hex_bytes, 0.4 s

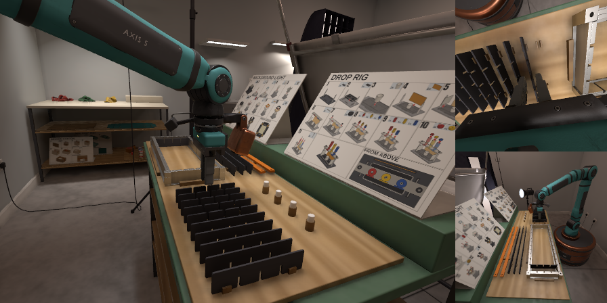R -41 229 559, 0 100 0, -37 0 93, 20. Camera 299, 1 27 96, 100 -5 0

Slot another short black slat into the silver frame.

8057FB90B800800800D15
